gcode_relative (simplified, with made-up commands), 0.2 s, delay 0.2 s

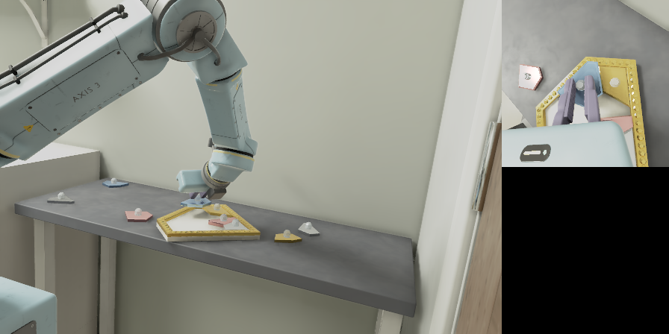R 567 -156 64, 48 58 -66, 77 -64 0, 14. Camera -265 -555 329, 93 31 -20, 34 -94 9

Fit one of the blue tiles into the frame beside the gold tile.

G91 G1 X0.9 Y0.5 Z-7.7 A0.0 B0.0 C0.0 S0.0
